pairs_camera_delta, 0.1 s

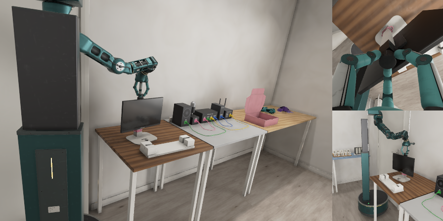R -181 -114 1450, -10 96 27, 87 22 -43, 31, tips 0 -24 152, 21 12 153, -20 12 153. Base. Camera 1408, 11 -96 -27

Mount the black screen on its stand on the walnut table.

position x=+0 y=+0 z=+1 rotation rx=-1.1 ry=+10.0 rz=+2.9 grip=-17 thumb thumb_x=+0 thumb_y=+5 thumb_z=-2 index index_x=-8 index_y=-5 index_z=-4 middle middle_x=+9 middle_y=-5 middle_z=-4 | base forward=+0 left=+0 turn_left=+0.0
